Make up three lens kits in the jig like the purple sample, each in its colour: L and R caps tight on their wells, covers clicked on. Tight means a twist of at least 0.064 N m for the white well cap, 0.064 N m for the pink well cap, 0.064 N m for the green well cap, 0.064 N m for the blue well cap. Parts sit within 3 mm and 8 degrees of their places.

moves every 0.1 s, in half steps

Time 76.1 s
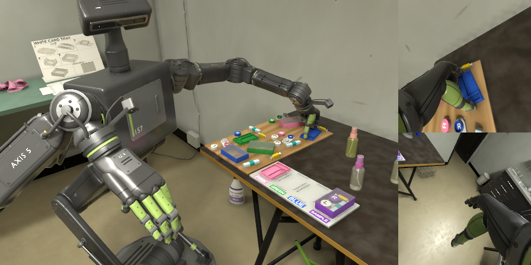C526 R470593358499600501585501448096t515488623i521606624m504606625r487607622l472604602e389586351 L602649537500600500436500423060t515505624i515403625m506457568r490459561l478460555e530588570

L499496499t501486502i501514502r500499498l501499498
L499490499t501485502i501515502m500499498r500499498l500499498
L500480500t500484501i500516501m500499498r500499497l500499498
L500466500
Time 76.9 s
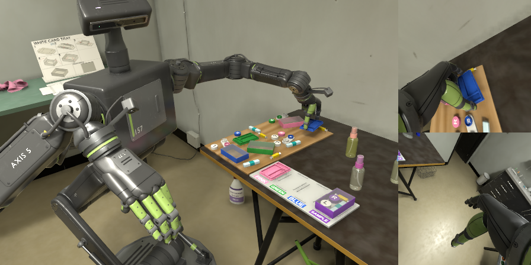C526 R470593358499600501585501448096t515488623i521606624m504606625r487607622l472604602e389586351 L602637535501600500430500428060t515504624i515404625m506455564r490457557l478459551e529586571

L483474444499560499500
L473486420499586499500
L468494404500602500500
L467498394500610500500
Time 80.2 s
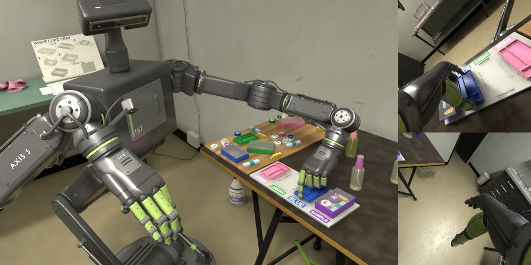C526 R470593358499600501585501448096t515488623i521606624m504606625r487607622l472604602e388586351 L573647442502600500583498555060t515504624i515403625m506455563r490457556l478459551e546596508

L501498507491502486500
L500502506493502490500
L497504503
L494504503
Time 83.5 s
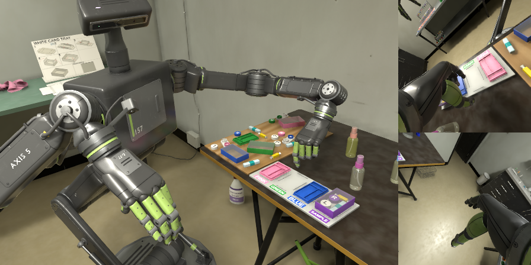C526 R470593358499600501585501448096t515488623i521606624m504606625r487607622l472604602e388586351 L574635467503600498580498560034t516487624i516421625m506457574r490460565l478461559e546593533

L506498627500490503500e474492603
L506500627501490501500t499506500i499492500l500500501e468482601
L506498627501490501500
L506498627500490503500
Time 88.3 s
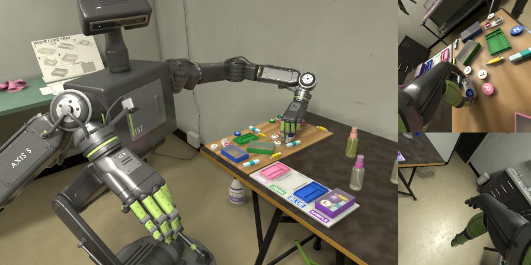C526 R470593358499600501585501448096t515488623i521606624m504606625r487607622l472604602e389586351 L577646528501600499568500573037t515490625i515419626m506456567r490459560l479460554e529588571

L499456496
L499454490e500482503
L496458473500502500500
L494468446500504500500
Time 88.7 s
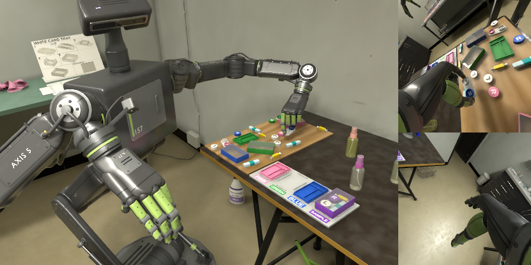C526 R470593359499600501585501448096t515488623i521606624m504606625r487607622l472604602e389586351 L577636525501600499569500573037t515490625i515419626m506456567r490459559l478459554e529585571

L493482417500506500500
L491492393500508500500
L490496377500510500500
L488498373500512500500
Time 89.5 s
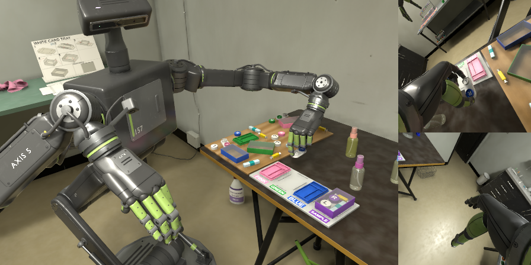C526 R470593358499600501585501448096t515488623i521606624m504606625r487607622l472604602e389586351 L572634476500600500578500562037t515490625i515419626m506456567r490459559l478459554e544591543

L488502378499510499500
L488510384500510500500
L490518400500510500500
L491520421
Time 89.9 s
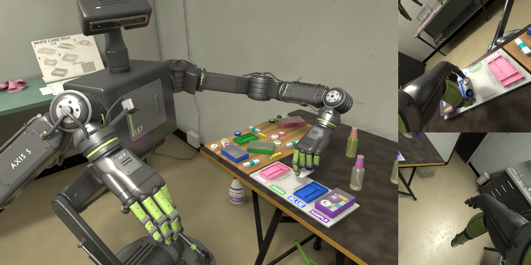C526 R470593358499600501585501448096t515488623i521606624m504606625r487607622l472604602e388586351 L570637451500600500583500556037t515490625i515419626m506456567r490459559l478459554e548593520

L493522448499504499500
L496524473
L499524490
L500522500
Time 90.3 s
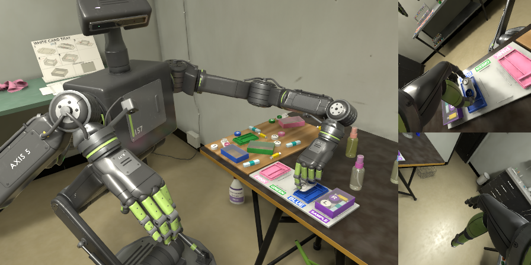C526 R470593358499600501585501448096t515488623i521606624m504606625r487607622l472604602e388586351 L569642443500600500584500554037t515490625i515419626m506456567r490459559l478459554e547595512

L500516503
L500508503
L499502501
L499500501
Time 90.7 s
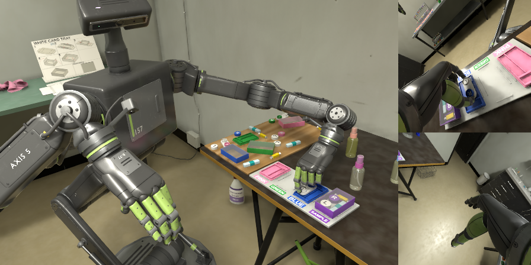C526 R470593358499600501585501448096t515488623i521606624m504606625r487607622l472604602e388586351 L570645443501600500584500555037t515490625i515419626m506456567r490459559l478459554e546596511

hold
L500498503
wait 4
L499498504
hold
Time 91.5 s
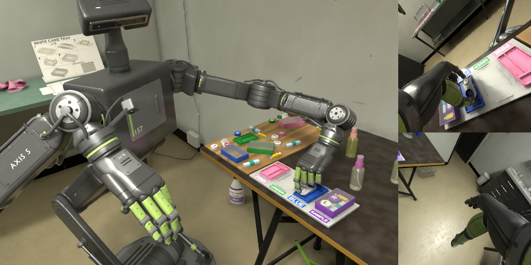C526 R470593358499600501585501448096t515488623i521606624m504606625r487607622l472604602e388586351 L570645444501600500584500555037t515490625i515419626m506456567r490459559l478459554e546596512

hold
L500498503
hold
L500498503494500500500
L497500506473500493500e499512552
L496502510456500487500
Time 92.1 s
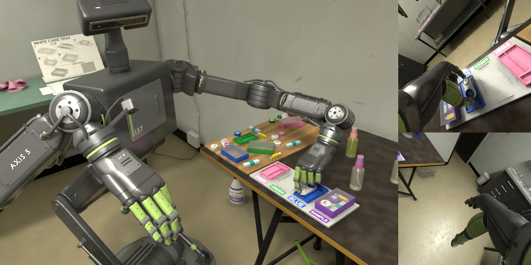C526 R470593358499600501585501448096t515488623i521606624m504606625r487607622l472604602e388586351 L570645443502600492584502554037t515490625i515419626m506456567r490459559l478459554e546598516

L497500511465500490500
L499502507
L500502506
L501502507501500501500
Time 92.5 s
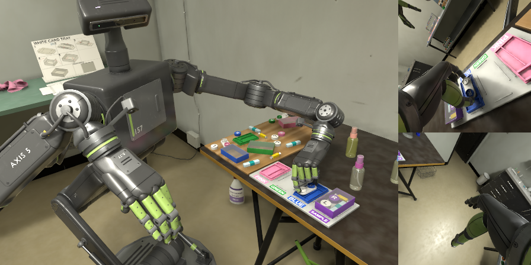C526 R470593358499600501585501448096t515488623i521606624m504606625r487607622l472604602e388586351 L569646444507597477584507553037t515490625i515419626m506456567r490459559l478459554e545601525

L501502501514500503500
L501504496525500506500t500496500i500504500
L500502497520500506500t500499500i500502500
Lt500501500i500499500
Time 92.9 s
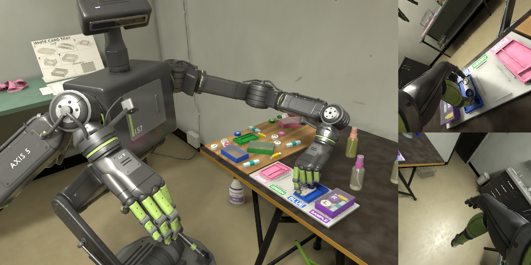C526 R470593358499600501585501448096t515488623i521606624m504606625r487607622l472604602e388586351 L570646444503599489584503554037t515490625i515419626m506456567r490459559l478459554e546599518

L500498503t500503500i500497500
Lt500505500i500495500
hold
hold
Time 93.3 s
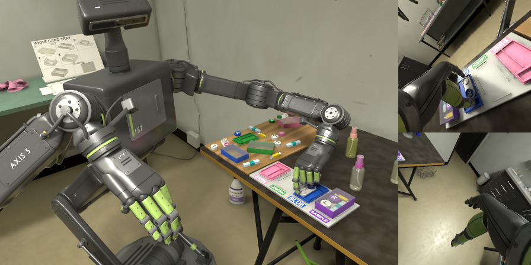C526 R470593358499600501585501448096t515488623i521606624m504606625r487607622l472604602e388586351 L570646444503599489584503554042t515493625i515415626m506456567r490459559l478459554e546599518

Lt500501500i500498500m500500503r500500502l500500502
Lm500500505r500501504
Lm500500506r500501505
Lr500501504l501502503
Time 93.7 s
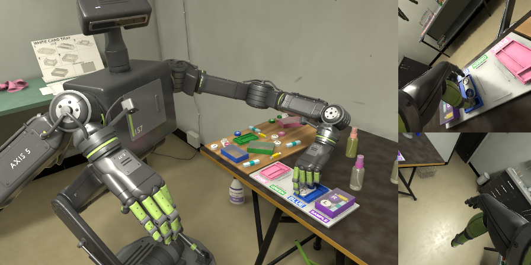C526 R470593358499600501585501448096t515488623i521606624m504606625r487607622l472604602e388586351 L570646444503599489584503554045t515495625i515412626m506457572r490460564l478459556e546599518

Lm500500503r500500502l501502503
Lr500500502l501501503
hold
L499492501l500500501
L499482501
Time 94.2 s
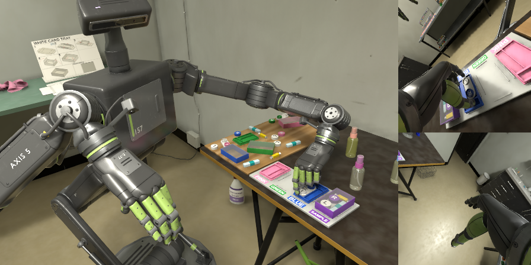C526 R470593358499600501585501448096t515488623i521606624m504606625r487607622l472604602e388586351 L570646444503599489584503554045t515495625i515412626m506457574r490460566l479461559e546598518

L500470503
L500464503t501507500i500492500
L497462508t501514499i500485499
L493462518t500513499
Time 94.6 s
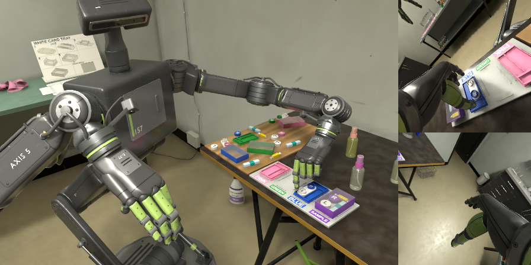C526 R470593358499600501585501448096t515488623i521606624m504606625r487607622l472604602e388586351 L570639445503599489584503554056t515501625i515404626m506457574r490460566l478461559e547596519

L483468545501500501500
L471476575503502500500
L461488608503502500500e486494608
L454496629504504501500e472488627
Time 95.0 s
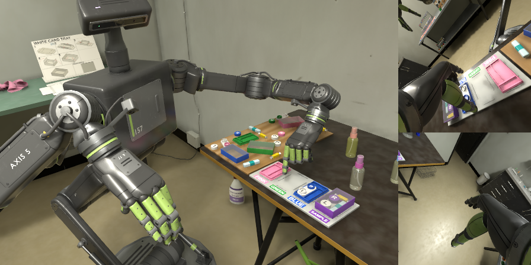C526 R470593358499600501585501448096t515488623i521606624m504606625r487607622l472604602e388586351 L565635456504599490584502554067t515509624i515397625m506457574r490460566l478461559e545595536

L447498639
L447498639504504504500
L447498639506504503500
L448500637506504503500
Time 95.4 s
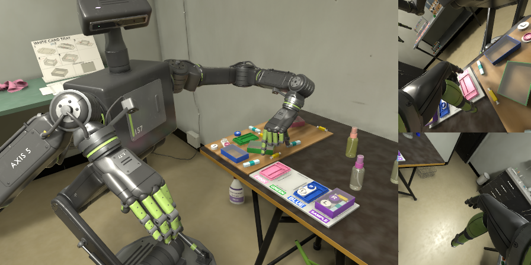C526 R470593358499600501585501448096t515488623i521606624m504606625r487607622l472604602e388586351 L553635489503600494586501551067t515509624i515397625m506457574r490460566l478461559e535590563

L447500639506502503500
L448502637506502503500
L451510635504504501500
L455518625504504501500
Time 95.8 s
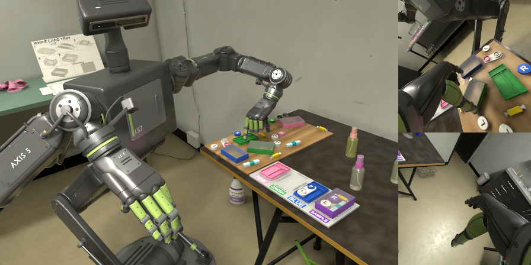C526 R470593359499600501585501448096t515488623i521606624m504606625r487607622l472604602e389586351 L542636518502600497587499550067t515509624i515397625m506457574r490460566l478461559e517576583

L461522602
L471522575503502503500
L483520545
L493514524
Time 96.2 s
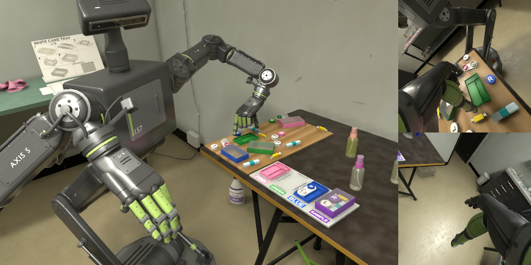C526 R470593359499600501585501448096t515488623i521606624m504606625r487607622l472604602e388586351 L535641535501600499588500548067t515509624i515397625m506457574r490460566l478461559e507566589

L497508508
hold
hold
L501498499
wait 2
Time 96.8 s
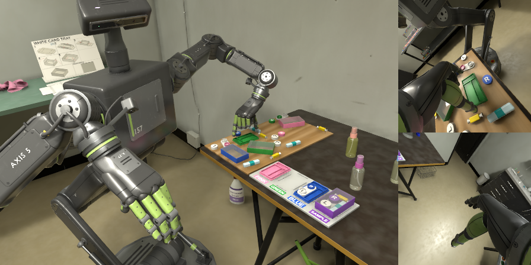C526 R470593359499600501585501448096t515488623i521606624m504606625r487607622l472604602e389586351 L535642537501600499588500548067t515509624i515397625m506457574r490460566l478461559e506566589

hold
hold
hold
L500500497
L501500496
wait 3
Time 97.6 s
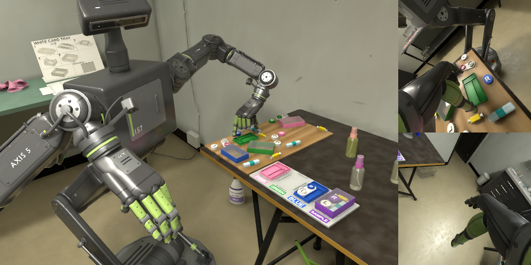C526 R470593359499600501585501448096t515488623i521606624m504606625r487607622l472604602e389586351 L535642536501600499588500548067t515509624i515397625m506457574r490460566l478461559e507566589

L500508500
L500516500
L500524500
L501528499501500499500t500499500i500501500
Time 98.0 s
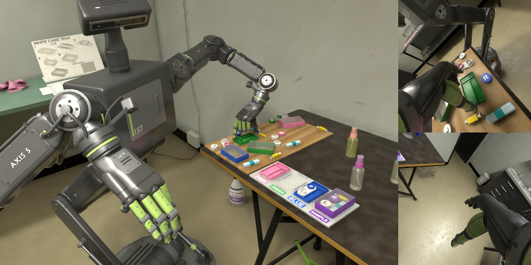C526 R470593359499600501585501448096t515488623i521606624m504606625r487607622l472604602e389586351 L535646536501600499588500548067t515509624i515398625m506457574r490460566l478461559e508567588

L501524499
L499516499
L500508500
L500502500
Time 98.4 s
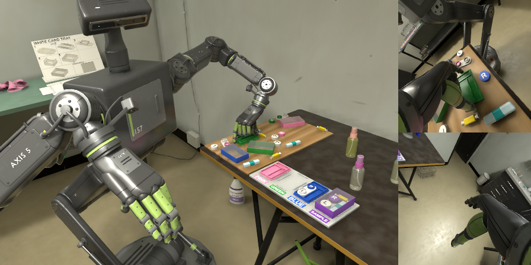C526 R470593359499600501585501448096t515488623i521606624m504606625r487607622l472604602e389586351 L535649536501600500588499548066t515508624i515399625m506457574r490460566l478461559e509568588

hold
Lt500493501i500506501
Li500507501
Lt500493500i500506500
Lt500496501i500504501r500500499
Lt500492502i500508502m500500498r500499498l501500499
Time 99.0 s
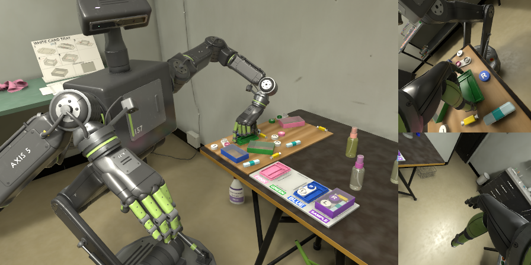C526 R470593359499600501585501448096t515488623i521606624m504606625r487607622l472604602e389586351 L535649536501600500588499548061t515505624i515401625m506457574r490460566l478461559e509568588

Lm500500497r500500497l501500497
Lt500490501i500510501m500500497r500500497
Lm500500497r500500497
Lm500500497l500499498
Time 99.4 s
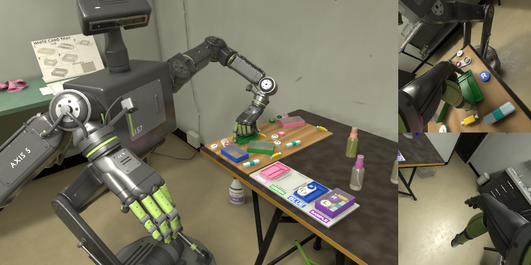C526 R470593359499600501585501448096t515488623i521606624m504606625r487607622l472604602e389586351 L535649536501600500588499548060t515504624i515403625m506456571r490460563l479461556e509568588

L500498500t500489501i500511501m500500497r500499498
L500490500t501487502i501512502m500500497r500499498l500499498
L500482500t501486502i501513502r500499498
L500470497t501485502i501514502m500499498r500499498l500499498
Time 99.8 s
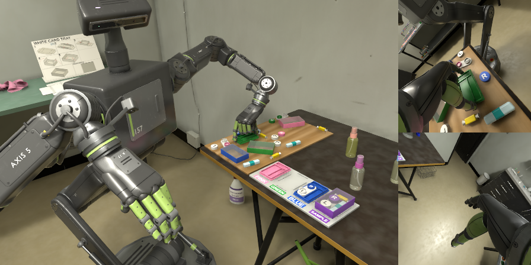C526 R470593359499600501585501448096t515488623i521606624m504606625r487607622l472604602e389586351 L535647536501600500588499548059t515504624i515403625m506456567r490459560l479459554e508568588

L500460497t500484501i500516502m500499498r500499497e489496506
L501454496500496500500
L503456489500486500500i500517502m500500498r500499498l500500498
L510464470500466500500
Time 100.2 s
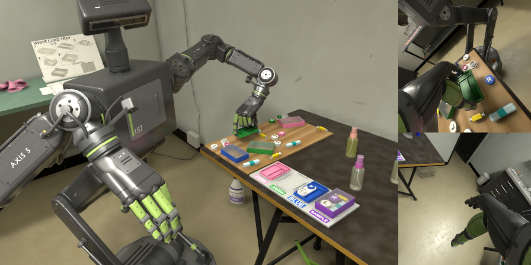C526 R470593359499600501585501448096t515488623i521606624m504606625r487607622l472604602e388586351 L536639535501600500585499552059t515503624i515403625m506455565r490458558l478459552e505566589

L518476453500444500500
L524488433500422500500t501483501m500499498r499499499
L528496421500406500500
L529498419500404500500
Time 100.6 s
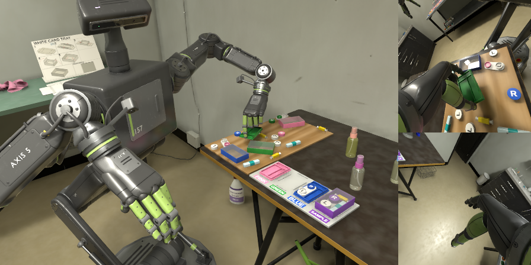C526 R470593359499600501585501448096t515488623i521606624m504606625r487607622l472604602e388586351 L540636522501600501547499588060t515503624i515403625m506455563r490457557l478459551e504564590

L527498425499410499500
L522498435499422499500
L520500446499434499500
L517500452499444499500
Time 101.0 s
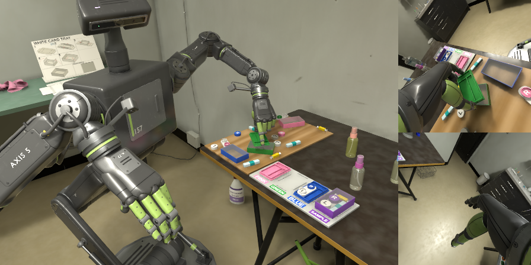C526 R470593359499600501585501448096t515488623i521606624m504606625r487607622l472604602e388586351 L545635510501600501495499600060t515503624i515403625m506455562r489457556l478459551e504563590

L515500453499446499500
L514498455499448499500
L514498455500446500500
L515500453500446500500
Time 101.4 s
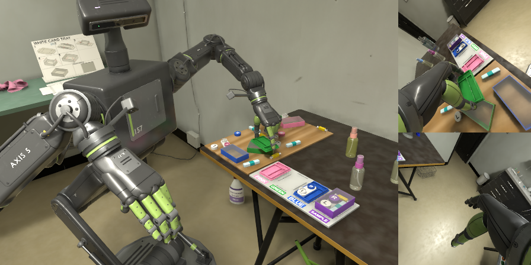C526 R470593358499600501585501448096t515488623i521606624m504606625r487607622l472604602e388586351 L548636499500600501453499588060t515503624i515403625m506455562r489457556l478459551e510567587

L518500453499444499500
L521500448500434500500
L525500435500420500500e584606420
L529498422499408499500e603604379
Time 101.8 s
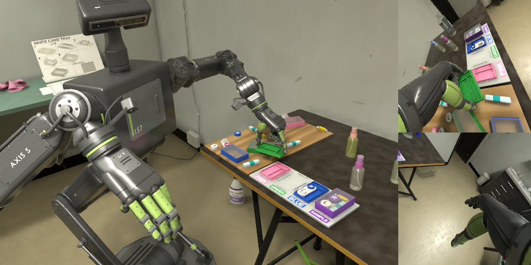C526 R470593359499600500585501448096t515488623i521606624m504606625r487607622l472604602e388586351 L553636487499600500417499556060t515503624i515403625m506455562r489457556l478459551e523585577

L532498416500402497500e604592344
L529500419501404499500t499483501r500500499l500499500e585578326
L524506428503414500500e560552337
L520510438503424500500e543512360
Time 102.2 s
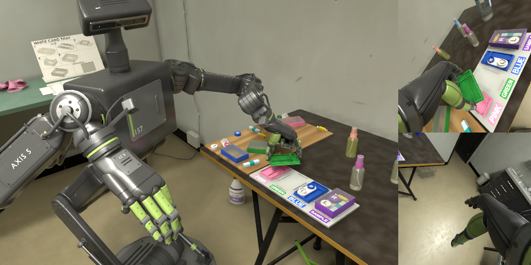C526 R470593358499600501585501448096t515488623i521606624m504606625r487607622l472604602e389586351 L559636470500600499400500491059t514503624i515403625m506455562r489457556l478458551e541601544

L517514446501432499500e539464384
L515518453500440500500e532444402
L514522466500454500500e519456429
L507526482500474500500e508476458
